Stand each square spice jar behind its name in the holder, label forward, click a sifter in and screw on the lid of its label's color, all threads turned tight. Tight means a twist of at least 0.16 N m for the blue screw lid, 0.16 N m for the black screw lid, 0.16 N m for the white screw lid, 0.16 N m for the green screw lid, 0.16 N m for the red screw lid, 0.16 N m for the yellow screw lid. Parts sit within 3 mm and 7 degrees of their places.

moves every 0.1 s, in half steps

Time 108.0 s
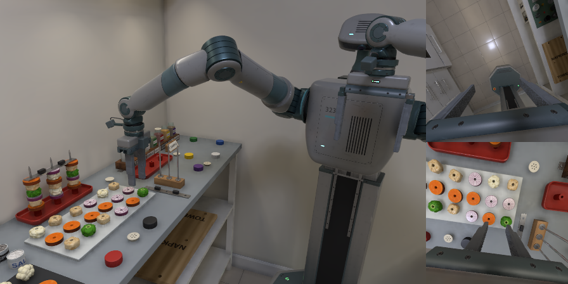C519 R436621484500600500534500594051e508513462 L600562430500600500420500560128e654511369

R525518336e552548433
R529518338e549550438
R532522339e548550444
R532526343e542556449
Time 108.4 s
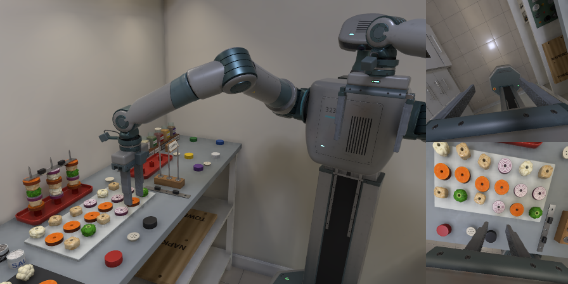C519 R440624458500600501534500594051e517520452 L600562430500600500420500560128e654511369

R531536362e530560457
R528546384e520558467
R521550422e510552477
R512546453
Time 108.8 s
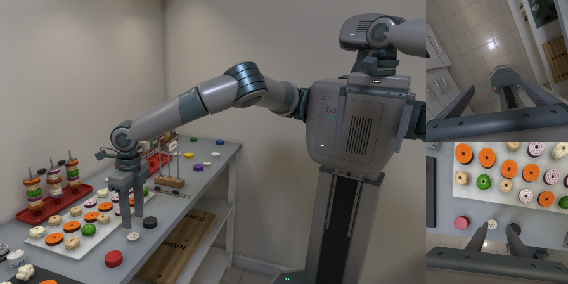C519 R444631437500600501534500594051e522528446 L600562430500600500420500560128e654511369

R506530481
R502516493
hold
hold
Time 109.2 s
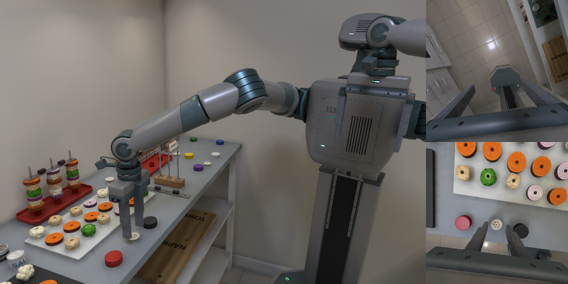C519 R445635435500600500534500594051e522531445 L600562430500600500420500559128e654511368

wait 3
R500498503
R499498506
hold
hold
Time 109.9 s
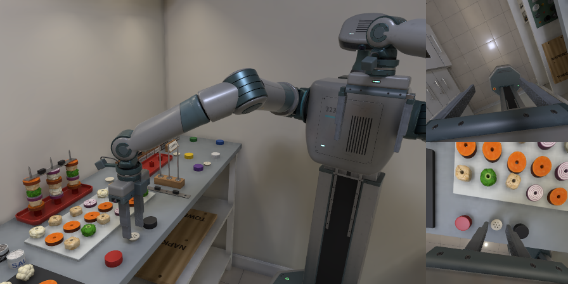C519 R445635435500600500534500594051e522531445 L600562430500600500420500559128e654511368

R501498502
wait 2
R500508500
R500518497
R499524498
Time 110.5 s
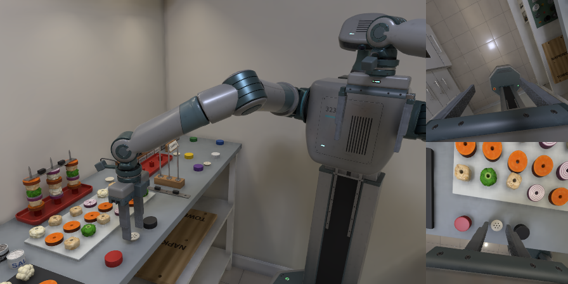C519 R445637435500600500534500594051e522532445 L600562430500600500420500559128e654511368

R500524500
R501516502
R501508502
hold
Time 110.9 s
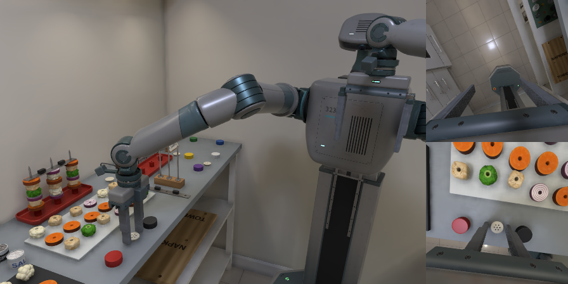C519 R445640434500600500534500594051e521535445 L600562430500600500420500559128e654511368

R501498502500500500482
R501498502
hold
R501498502500500500496
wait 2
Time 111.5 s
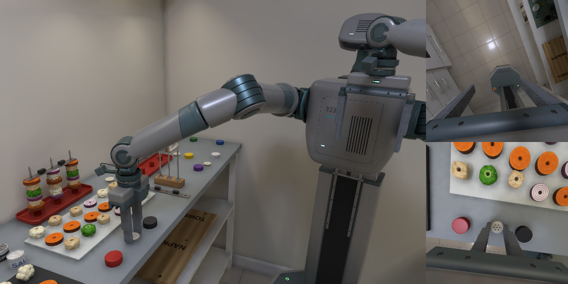C519 R445640434500600500534500594035e521535445 L600562430500600500420500560128e654511368

R500478510
R498456521
R492432553e493450518
R489422588e486434528
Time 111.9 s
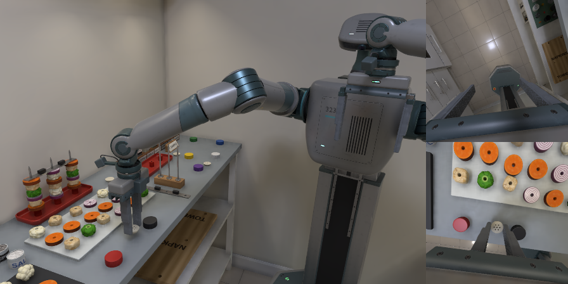C519 R444633439499600500534500594035e522531445 L600562430500600500420500559128e654511368

R483426620
R478436641
R477450652e457446550
R476460658e450450557
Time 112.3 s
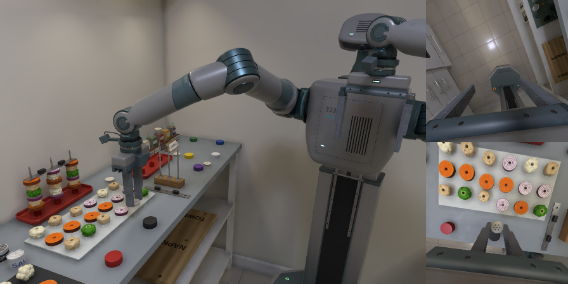C519 R440623460500600499534501594035e518520452 L600562430500600500420500560128e654511368

R476466661
R477470662
R477472662
R477474662e439470576
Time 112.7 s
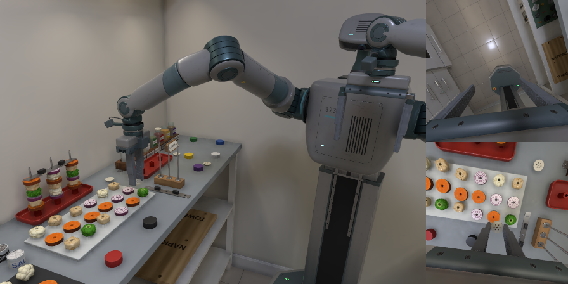C519 R436619486500600500534501594035e509512462 L600562430500600500420500559128e654511368

R475474664e437472582
R475474664e436474588
R476474661e438478591
R476474661e440484593
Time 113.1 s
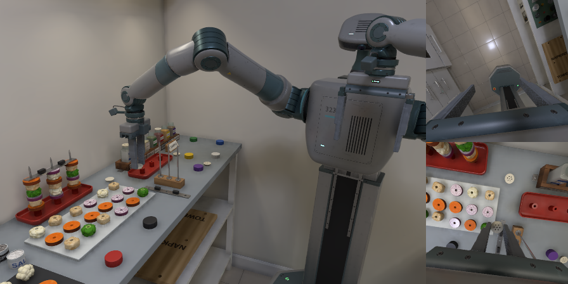C519 R431615508500600500534500594035e499507476 L600562430500600500420500559128e654511368

R476474661e442488596
R477474662e444492599
R477474662e448494604
R477476662e450500607
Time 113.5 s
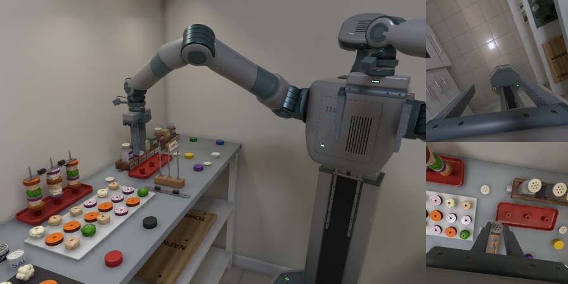C519 R426611537500600500534500594035e490504493 L599562430500600500420500559128e654511368

R477476662e453504610
R477478662e455510614
R477480662e458514617
R478484661e460520620
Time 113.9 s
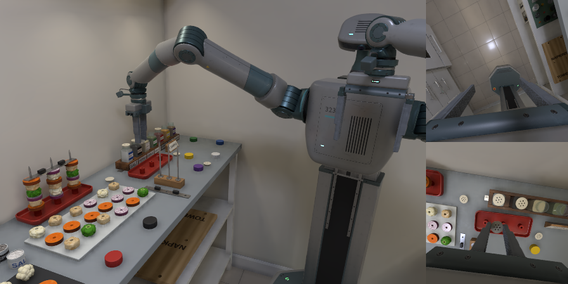C519 R422608563500600500534500594035e482505511 L599562430500600500420500559128e654511368

R477488662e464528622
R479492658e467536622
R479500646e472540616
R482508626e478542604
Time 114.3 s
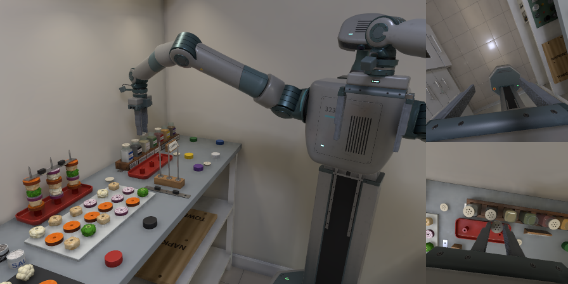C519 R418607587500600500534500594035e477509531 L599562430500600500420500559128e655511368

R488518594
R494522562
R497516532
R501508514
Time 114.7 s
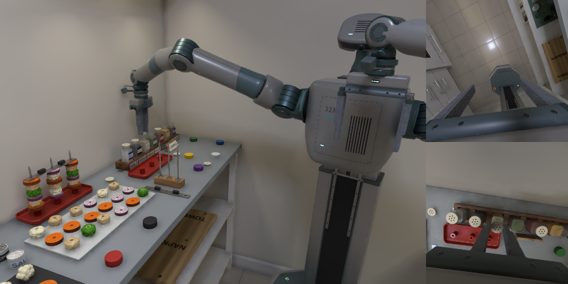C519 R416611597500600500534500594035e475514542 L599562430500600500420500559128e655511368

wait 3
R503498500
hold
R503498498
hold
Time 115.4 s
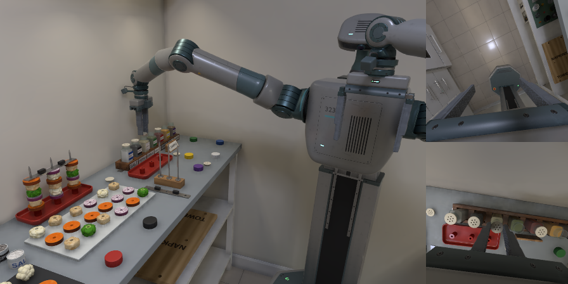C519 R416611597500600500534500594035e474515542 L599562430500600500420500560128e655511368

hold
R504496499
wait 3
R503504500
R504512499
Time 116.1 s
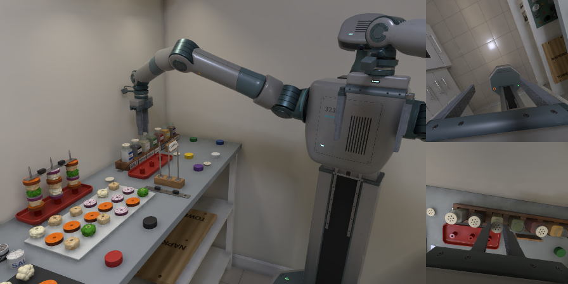C519 R416611597500600500534500594035e474515542 L599562430500600500420500559128e655511368

R504518499
R503516500
R503510500
R503504500500500500510
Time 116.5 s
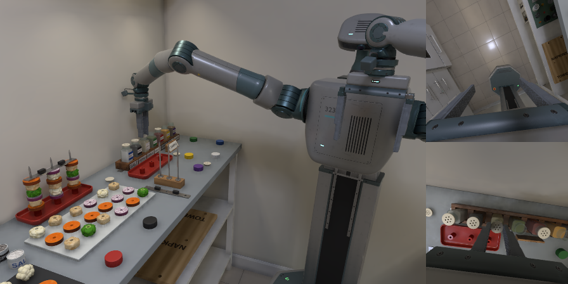C519 R416614597500600500534500594035e474516542 L599562430500600500420500559128e655511368

R503500500500500500508
hold
hold
R503494500
R503486500
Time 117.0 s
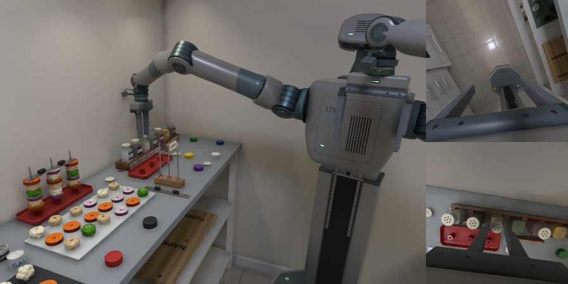C519 R416615597500600500534500594043e474517542 L599562430500600500420500559128e655511368

R503478500
R503478500
hold
hold
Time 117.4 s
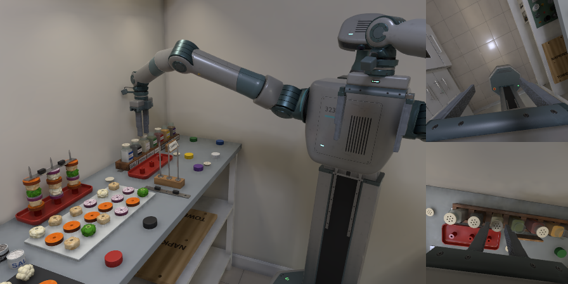C519 R416612597500600500534500594043e474516542 L599562430500600500420500559128e655511368

R503496500
R503496500500500500477
hold
hold
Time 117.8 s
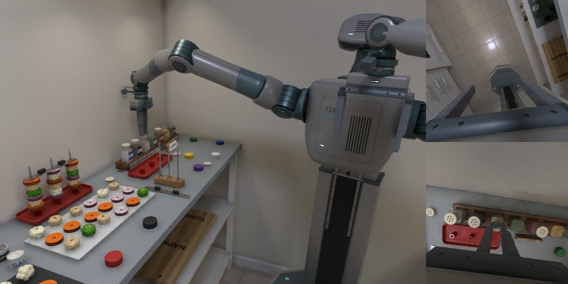C519 R416612597500600500534500594020e474516542 L599562430500600500420500559128e655511368

hold
R503500500
R503506500
R503514500
R503522500e496510505
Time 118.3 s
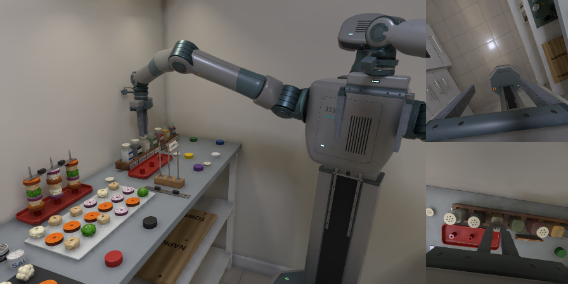C519 R416613597500600500534500594020e474516542 L599562430500600500420500559128e655511368

R503524500
R504526499
R504532499
R503534500
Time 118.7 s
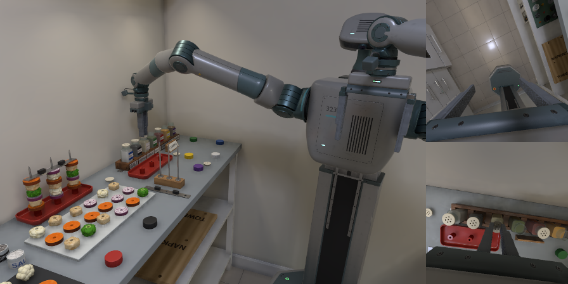C519 R416614597499600501534499594020e474517542 L600562430500600500420500560128e654511368

hold
hold
hold
R501496492
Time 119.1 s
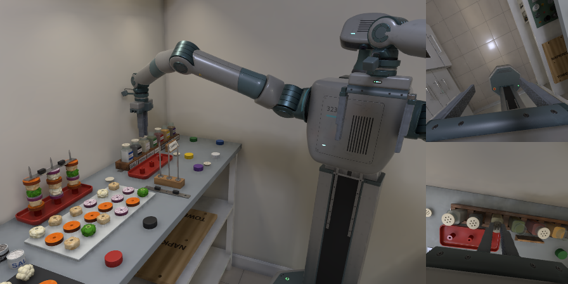C519 R416614597499600501534499594020e473517542 L600562430500600500420500560128e654511368

R496466475
R486452438e510472457
R477446402498500501512e511472434
R471458374e507484420
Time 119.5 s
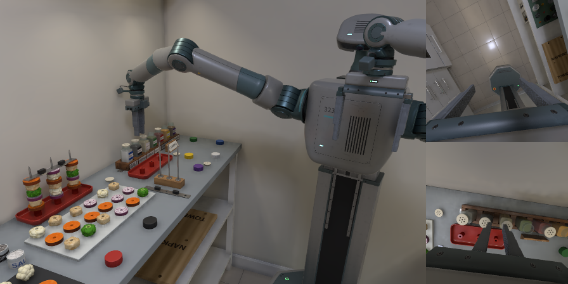C519 R413610590500600500534500594032e475514537 L599562431501600500420501559128e654511368

R466478358500500500515e503500410
R461496352e500516410
R457508350499500498504e500526413
R456510348e501532414
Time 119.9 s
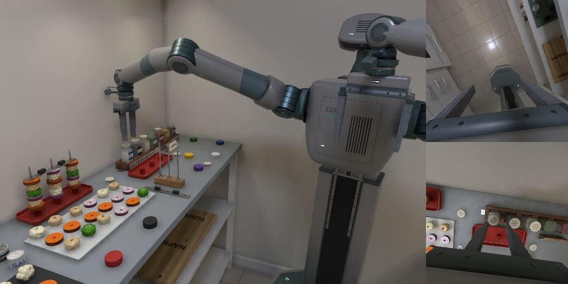C519 R406608564500600501534499594051e475514522 L599562430500600500420500560128e655511368

R457512350e504534419
R460520350e502542426
R462536356e496556435
R465566374e492572446
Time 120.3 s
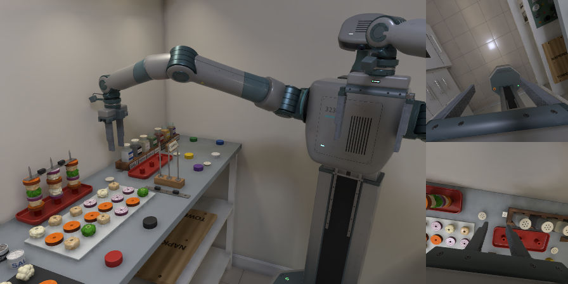C519 R400612540500600501534499594051e476520510 L600562430500600500420500559128e655511368

R472592396e489584456
R482606429e487584472
R489604456e486576488
R496584478
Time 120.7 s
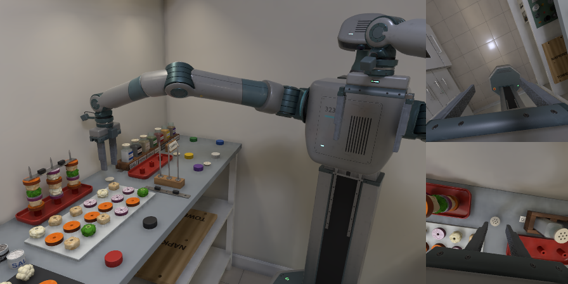C519 R396628529501600500534499594051e474533505 L599562430500600500420500560128e654511368

R502562489
R502536496
hold
hold
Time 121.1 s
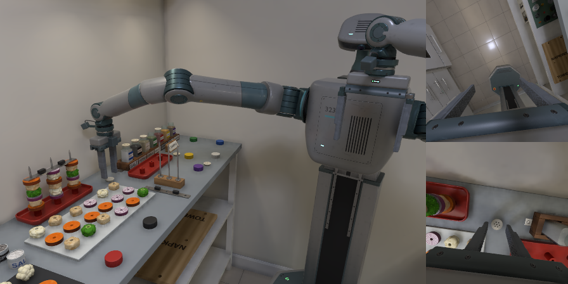C519 R396635528501600500534500594051e473538504 L599562430500600500420500560128e655511368

hold
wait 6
R503506500
R503518500
R503524500
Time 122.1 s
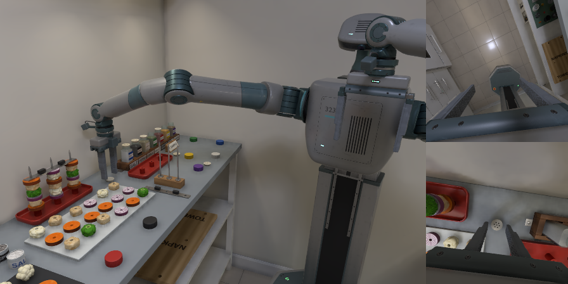C519 R396636528500600500534500594051e472539504 L599562430500600500420500559128e654511368

R503522500
R503514500
hold
hold
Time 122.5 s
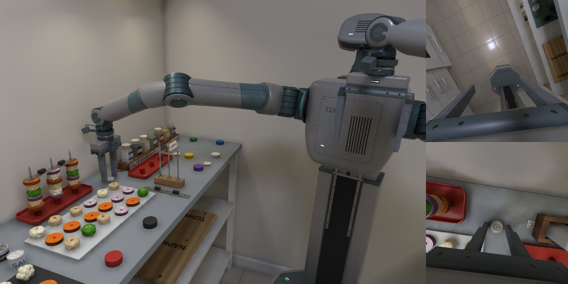C519 R396639528500600500534500594051e472541505 L599562430500600500420500560128e654511368

R504498499501500502481
hold
hold
hold
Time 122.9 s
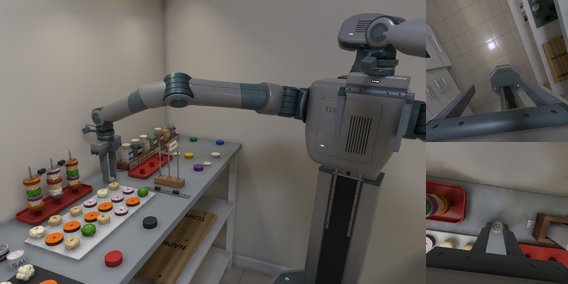C519 R396640528500600500534500594035e472541504 L599562430500600500420500560128e654511368

hold
R503498500500500500496
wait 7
R503476500
R506450505
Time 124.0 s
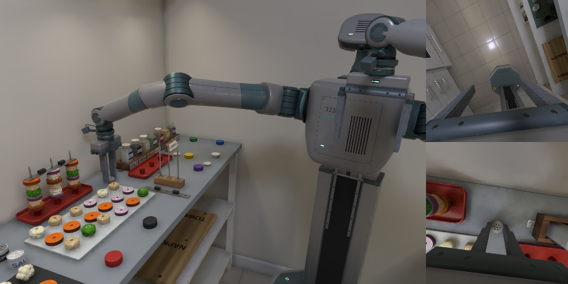C519 R396639528500600500534500594035e472541504 L599562430500600500420500559128e654511368

R521418524e513434500
R542396549
R563396578
R579408598e525398516
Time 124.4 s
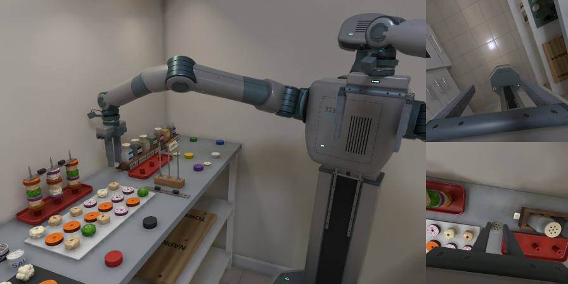C519 R402624535499600500534500594035e475528504 L600562430500600500420500559128e655511368

R589426616e523408528
R592442626e520416540
R592452633e516430551
R589460638e511440562
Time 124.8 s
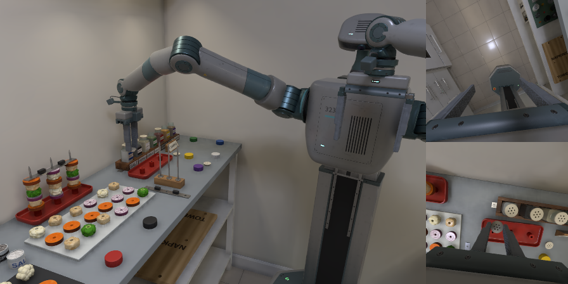C519 R415614555499600500534500594035e479513510 L599562430500600500420500560128e654511368

R580464643e507452572
R569466648e501464584
R554470655
R539472658
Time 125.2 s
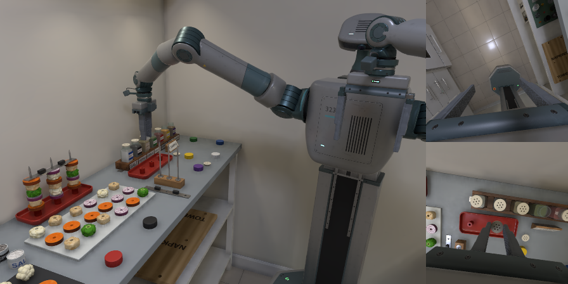C519 R425609579500600500534500594035e480505523 L600562430500600500420500559128e654511368

R520478663e486514615
R503484660e485528624
R488494647
R480504627
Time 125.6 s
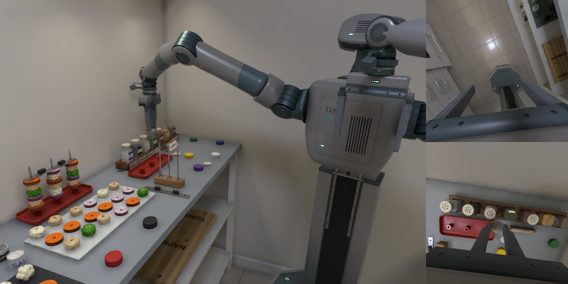C519 R425607604501600500534500594035e478508542 L599562431500600500420500559128e655511368

R480516593
R486522561
R491518532
hold
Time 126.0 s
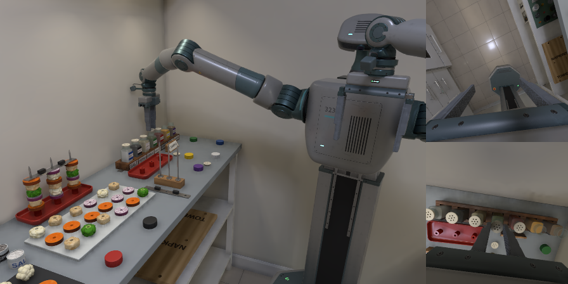C519 R422611613500600500534500594035e476515553 L599562430500600500420500559128e655511368

hold
hold
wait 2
R503506500
R503514500
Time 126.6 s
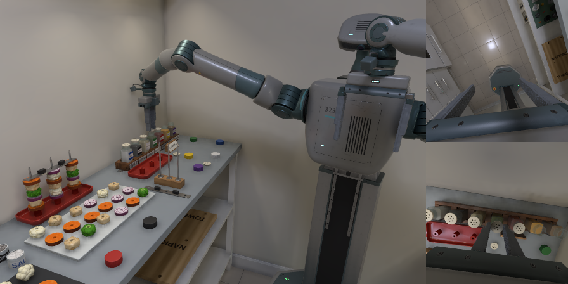C519 R422611614500600500534500594035e475516553 L599562430500600500420500560128e655511368

R503518500
R503516500
hold
R503504500500500500510
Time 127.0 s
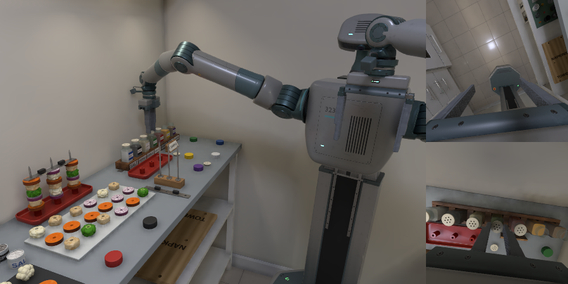C519 R422614614500600500534500594035e475517553 L599562430500600500420500560128e655511368

R503500500498500501508
hold
hold
R504494502500500500500
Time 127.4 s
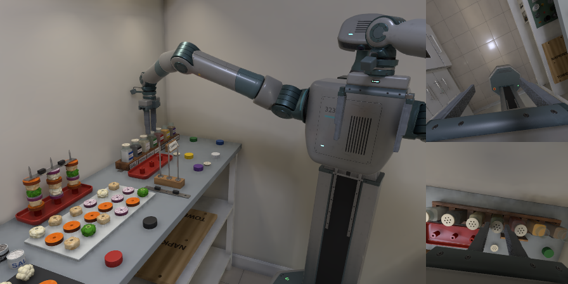C519 R422615614500600500534500594043e475517554 L599562430500600500420500559128e655511368

R504486502
R503478500e503492500
R503480500e504490502
R503486500
